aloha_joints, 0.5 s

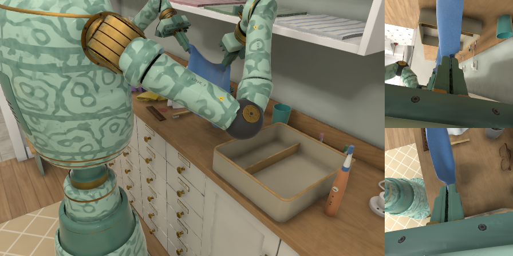R joints 52 42 -20 117 -131 124 -74, 429 -177 324, 10 62 -78, 99 -7 8, 2. L joints 54 30 -33 117 115 -102 10, 430 44 320, 10 -75 -65, 100 7 7, 2. Torso joints 388. Base. Camera -200 -851 600, 52 70 -49, 81 -58 3
[0.945, 0.515, -0.578, 2.049, 2.009, -1.785, 0.180, 0.02, 0.903, 0.734, -0.354, 2.034, -2.284, 2.162, -1.288, 0.01, 0.388, 0.000, 0.000, 0.000]

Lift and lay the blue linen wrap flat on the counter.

[0.938, 0.540, -0.564, 2.050, 2.033, -1.785, 0.163, 0.02, 0.891, 0.766, -0.336, 2.025, -2.260, 2.160, -1.315, 0.00, 0.388, 0.000, 0.000, 0.000]
